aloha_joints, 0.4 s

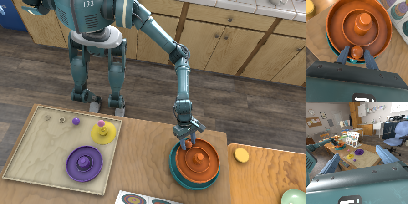R joints 110 138 -86 141 -23 49 -61, 269 -307 1204, 69 72 -7, 72 -69 9, 110. L joints 32 60 -23 74 -138 68 39, 542 593 887, 43 33 -84, 62 -79 1, 46. Torso joints 400. Base. Camera 881 375 1790, -51 2 -86, -13 99 10
[0.560, 1.040, -0.399, 1.294, -2.403, 1.181, 0.678, 0.42, 1.912, 2.402, -1.500, 2.455, -0.394, 0.856, -1.066, 1.00, 0.400, 0.000, 0.000, 0.000]

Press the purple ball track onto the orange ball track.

[0.629, 1.043, -0.409, 1.378, -2.384, 1.278, 0.660, 0.42, 1.912, 2.402, -1.500, 2.455, -0.394, 0.856, -1.066, 1.00, 0.400, 0.000, 0.000, 0.000]
